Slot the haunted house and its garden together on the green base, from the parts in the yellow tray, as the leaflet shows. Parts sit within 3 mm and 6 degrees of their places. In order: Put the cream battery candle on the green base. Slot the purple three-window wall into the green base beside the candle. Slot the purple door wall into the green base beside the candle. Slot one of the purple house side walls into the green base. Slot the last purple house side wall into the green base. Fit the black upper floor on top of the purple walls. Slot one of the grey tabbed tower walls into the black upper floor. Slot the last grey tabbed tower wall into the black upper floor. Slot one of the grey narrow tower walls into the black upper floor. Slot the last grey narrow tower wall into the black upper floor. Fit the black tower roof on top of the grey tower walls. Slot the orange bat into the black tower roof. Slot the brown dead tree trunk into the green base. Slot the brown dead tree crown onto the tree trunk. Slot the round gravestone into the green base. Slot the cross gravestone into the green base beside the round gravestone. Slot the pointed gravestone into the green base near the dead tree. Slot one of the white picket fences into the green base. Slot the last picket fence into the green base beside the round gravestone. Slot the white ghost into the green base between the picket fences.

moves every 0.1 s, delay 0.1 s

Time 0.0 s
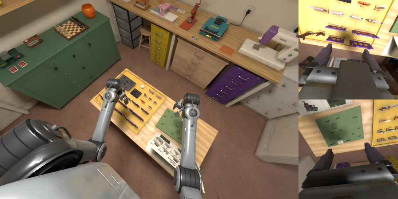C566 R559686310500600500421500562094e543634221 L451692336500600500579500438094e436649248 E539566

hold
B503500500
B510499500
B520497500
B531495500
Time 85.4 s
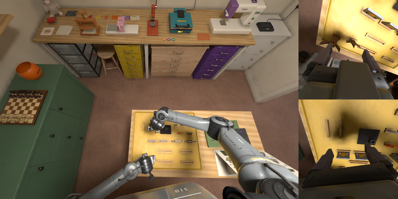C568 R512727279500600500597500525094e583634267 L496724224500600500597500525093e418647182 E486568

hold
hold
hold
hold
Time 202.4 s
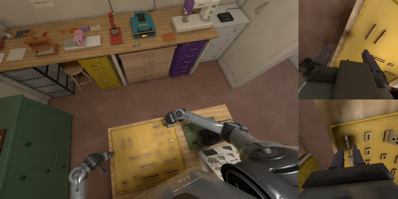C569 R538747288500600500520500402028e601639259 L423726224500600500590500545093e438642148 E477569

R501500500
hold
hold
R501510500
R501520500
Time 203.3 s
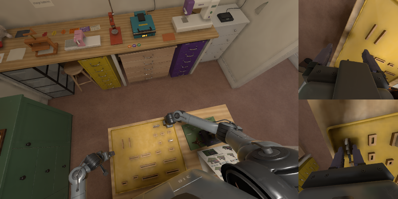C569 R539756288500600500520500402028e597641259 L423726225500600500590500545093e438642148 E477569

hold
R500500500500500500472
hold
hold
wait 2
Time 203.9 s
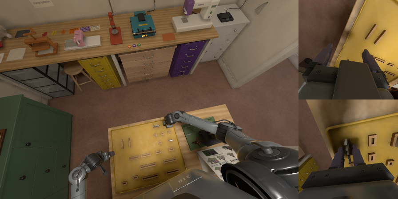C569 R539756288500600500520500402019e596641259 L423726224500600500590500545093e438642148 E477569

hold
hold
hold
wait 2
R500488500
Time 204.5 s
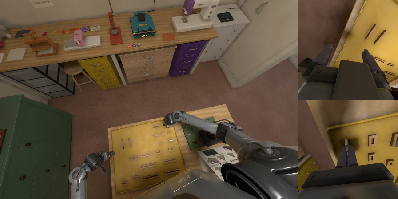C569 R539756288500600500520500402005e596641259 L423726224500600500590500545093e438642148 E477569

R501476501
R510468502
R521467502
R537476503499499500500
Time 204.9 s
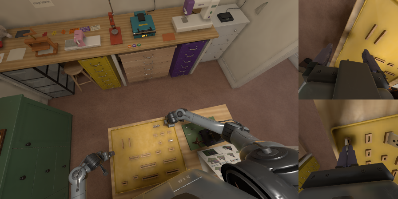C569 R541745289500600501520501402005e602639259 L422726224500600500590500545093e438642148 E477569

R548488505
R553495506500499500500
R553499506500499500500
R553501506
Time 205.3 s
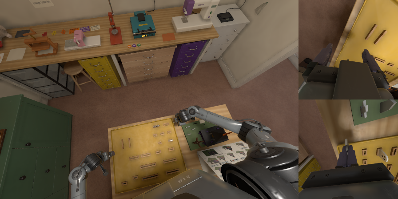C569 R565740291500600500521500402005e620627258 L423726224500600500590500545093e438642148 E477569

R553502506500499500500
R553502506
R553502505500498500500
R553502506
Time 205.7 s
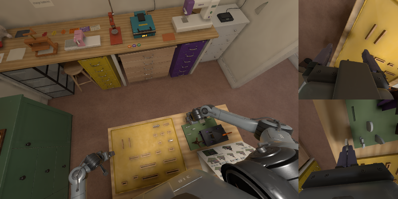C569 R586741293500600500522500403005e628620258 L423726224500600500590500545093e438642148 E477569

R553503506500499500500
R552503506500499500500
R552503506
R553504505500499500500
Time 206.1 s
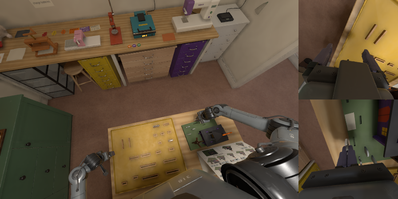C569 R612742296500600500525500403005e635611258 L423726224500600500590500545093e438642148 E477569

R552506505500498500500
R551509505
R548511506
R537514504
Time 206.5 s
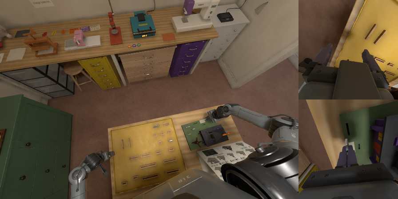C569 R634746298499600500526500404005e634612259 L423726224500600500590500545093e438642148 E477569

R524515503
R511512501
R504506500
R501502500
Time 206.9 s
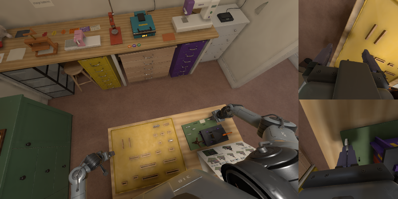C569 R641751299500600500526500404005e629618260 L423726224500600500590500545093e438642148 E477569

hold
hold
R500501500
R500503501500499500500
R499504501
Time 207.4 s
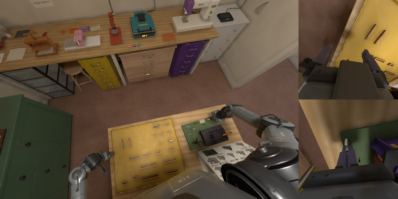C569 R641751299500600500526500404005e629618260 L423726224500600500590500545093e438642148 E477569

R499505500
R500505499
R500505500
R500504500
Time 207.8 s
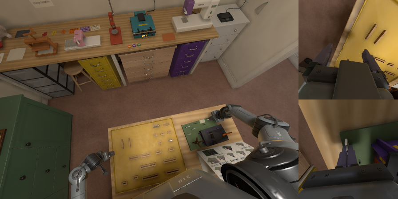C569 R641754299500600500527500404005e626621261 L423726224500600500590500545093e438642148 E477569

R500504500
R500505500
R500505501
R500503501
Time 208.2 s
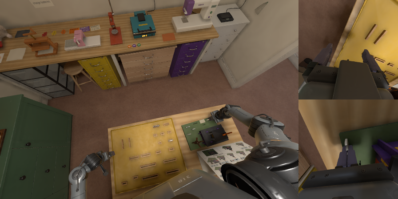C569 R641756299500600500527500404005e623623262 L423726224500600500590500545093e438642148 E477569

hold
hold
R500501500501500500512
hold
hold
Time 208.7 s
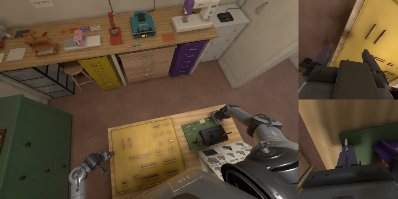C569 R641756299500600500527500404005e623623262 L423726224500600500590500545093e438642148 E477569

hold
hold
hold
R500492500500500500510
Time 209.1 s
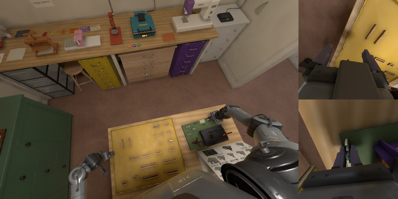C569 R641756299500600500527500404017e623623262 L423726224500600500590500545093e438642148 E477569

R500478500
R494467499
R480463498
R464468496
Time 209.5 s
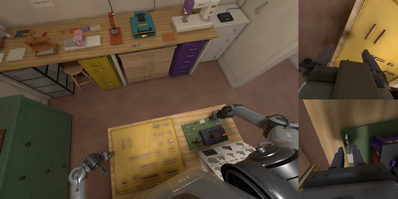C569 R639745299500600501527500404027e632614259 L423726224500600500590500545093e438642148 E477569

R453478494
R448487493499501500500
R446493493
R445496494500501501500
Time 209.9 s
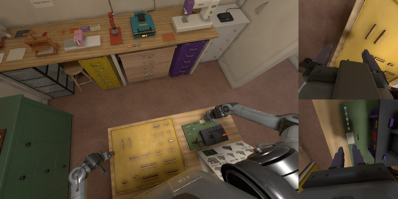C569 R615736296501600500526500404027e638605258 L423726225500600500590500545093e438642148 E477569

R446498493500501501500
R446499493500501500500
R445500493500501500500
R445500493500501500500
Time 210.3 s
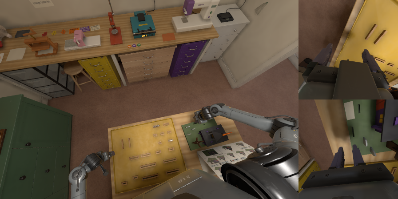C569 R594735293500600500525500403027e635611258 L423726225500600500590500545093e438642148 E477569

R446499493500501500500
R446499493500501500500
R446499493500501500500
R446499493
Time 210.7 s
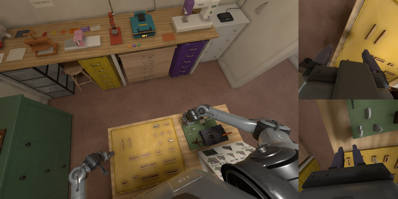C569 R567735290500600501523500403027e624624258 L423726224500600500590500545093e438642148 E477569

R446499493500501500500
R446500493
R446501493499501500500
R447503494
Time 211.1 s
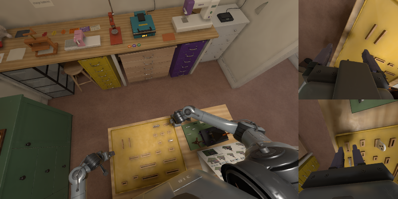C569 R544735287500600500522500402027e609635258 L423726224500600500590500545093e438642148 E477569

R447505494500501500500
R449510493
R453517493500501500500
R464521495
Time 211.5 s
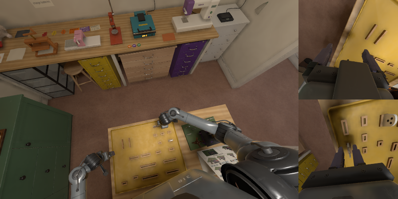C569 R521740284500600500520500402027e591643259 L423726224500600500590500545093e438642148 E477569

R479522498
R492517499
R498507500
hold
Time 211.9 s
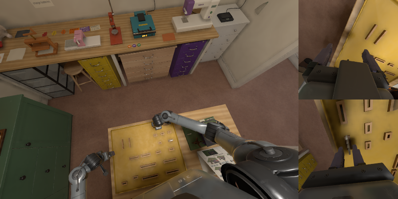C569 R515747283501600500520500402027e584645260 L423726224500600500590500545093e438642148 E477569

R500500500
hold
R501506499
R501515499
R500520500
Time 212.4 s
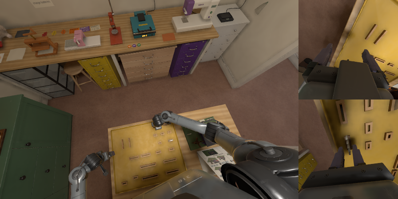C569 R515748283500600500520500402027e584645260 L423726225500600500590500545093e438642148 E477569

R499519500
R500514500
hold
R500501500
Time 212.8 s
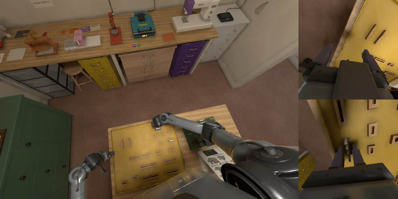C569 R516756283500600500520500402027e579645261 L423726224500600500590500545093e438642148 E477569

hold
R500500500500500500472
hold
hold
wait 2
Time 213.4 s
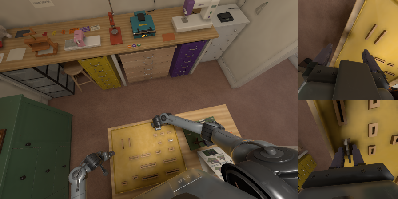C569 R515756283500600500520500402021e579645261 L423726224500600500590500545093e438642148 E477569

hold
hold
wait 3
R500489500
R502478500
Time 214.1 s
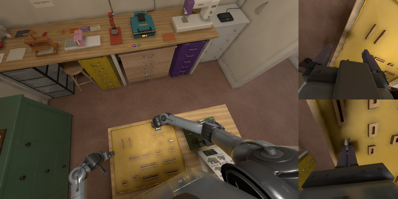C569 R515755283500600500520500402006e580645261 L423726224500600500590500545093e438642148 E477569

R513474501
R526476502500500500500
R539481503e539488500
R547487504500499500500
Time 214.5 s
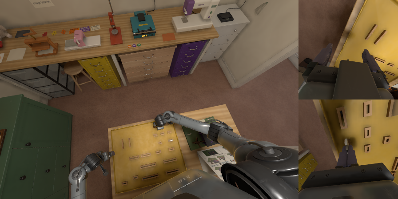C569 R523745284500600500520500402006e594642260 L423726224500600500590500545093e438642148 E477569

R551489504
R551489503500499500500
R551489504500499500500
R551490504
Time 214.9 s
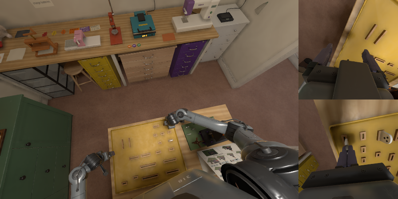C569 R542740285500600501522501402006e608636259 L423726224500600500590500545093e438642148 E477569

R550490504500499500500
R550490503500498500500
R550490503499498500500
R551490504
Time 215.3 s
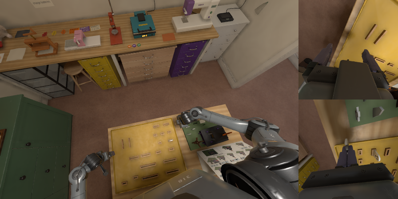C569 R567735287500600500524500403006e627621259 L423726224500600500590500545093e438642148 E477569

R551493504500499500500
R551497503
R550505503500499500500
R547514503
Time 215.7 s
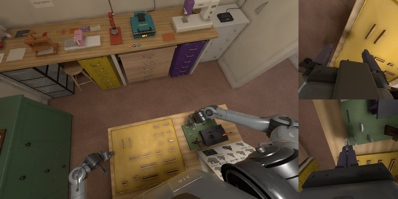C569 R590733288500600500525500403006e636609259 L423726224500600500590500545093e438642148 E477569

R539526502500499500500
R529535502
R516534501
R507526500
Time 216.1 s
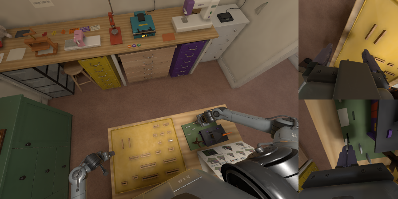C569 R605745289499600500526500404006e633614257 L423726224500600500590500545093e438642148 E477569

R502516500
R500508501
hold
hold
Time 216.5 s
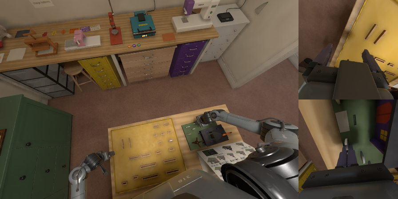C569 R606751289500600500526500404006e631618257 L423726224500600500590500545093e438642148 E477569

R501500500
hold
hold
R500502500
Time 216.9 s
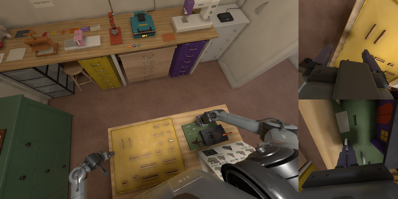C569 R606751289500600500526500404006e631618257 L423726224500600500590500545093e438642148 E477569

R500504500
R500504499
R500504500
R500505500
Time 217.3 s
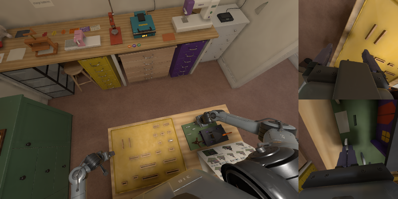C569 R607753289500600500526500404006e630619257 L423726224500600500590500545093e438642148 E477569

R500505500
R500504500
R500504500
R500504500
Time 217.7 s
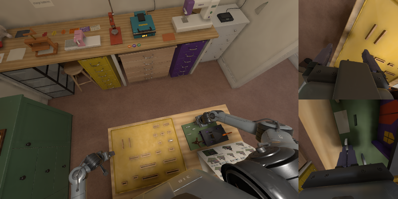C569 R606755289500600500526500404006e628620256 L423726224500600500590500545093e438642148 E477569

R500504500
hold
hold
R501501500500500500512
hold
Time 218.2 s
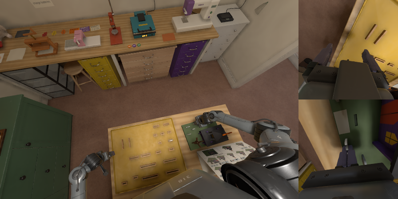C569 R606756289500600500526500404006e627621256 L423726224500600500590500545093e438642148 E477569

hold
hold
R499498500500500500510
R499485500
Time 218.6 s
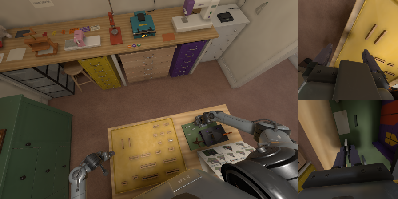C569 R606756289500600500526500404028e628621256 L423726224500600500590500545093e438642148 E477569

R498471498
R489464493
R476464485
R463472478500501500500
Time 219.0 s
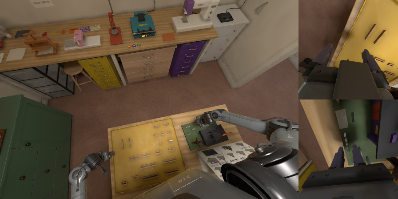C569 R601741286500600500526500404027e636611257 L423726224500600500590500545093e438642148 E477569

R457482473
R452490471500502501500
R452494471
R453497471500502500500
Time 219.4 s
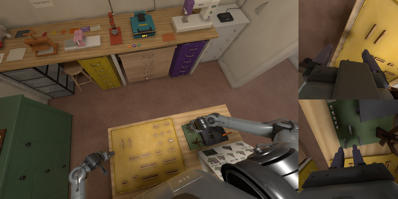C569 R581736274500600500524500403027e635613254 L423726224500600500590500545093e438642148 E477569

R453498471
R452500471500502500500
R453502471
R455506473500501500500
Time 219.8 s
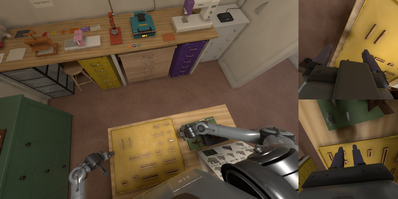C569 R563735263500600501522501402027e630621250 L423726225500600500590500545093e438642148 E477569

R458509475499501500500
R469513481
R482514489
R493510495
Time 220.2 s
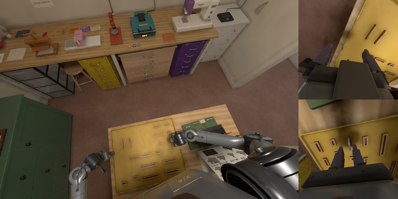C569 R547740253500600500521500402027e620632245 L422726224500600500590500545093e438642148 E477569

hold
hold
hold
hold
R500510500501501500500
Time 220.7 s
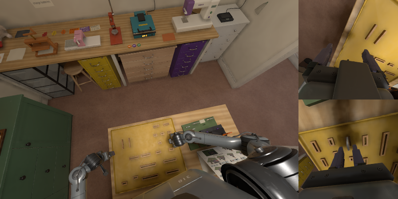C569 R546742253500600500521500402027e617634244 L423726224500600500590500545093e438642148 E477569

R499520500
R499521500
R500516501
R500509500
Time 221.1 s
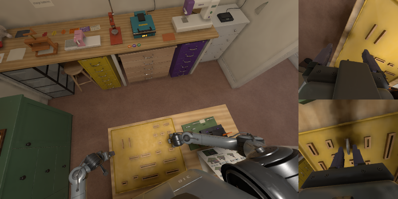C569 R546750253500600500520500402027e614637244 L423726225500600500590500545093e438642148 E477569

R500503500
hold
R500500500500500500472
hold
R500500500
hold
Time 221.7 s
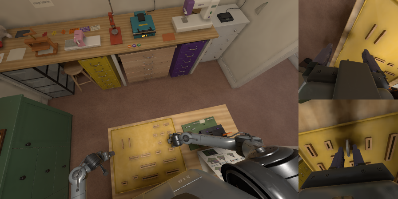C569 R546751253500600501520501402027e613637244 L423726224500600500590500545093e438642148 E477569

hold
hold
hold
hold
